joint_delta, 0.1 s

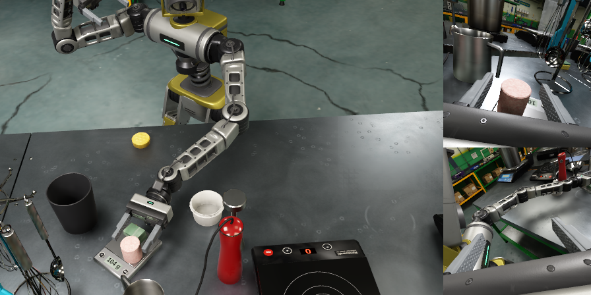R joints 77 33 -10 117 -58 88 12, 284 -87 1352, -5 94 -34, 99 0 -14, 110. L joints 79 41 -84 49 -7 -21 -86, 770 431 1089, 97 22 -10, 23 -97 0, 77. Torso joints 437. Camera 1143 988 2031, -58 -43 -70, -60 80 0

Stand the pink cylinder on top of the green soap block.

L497497503494494502503500
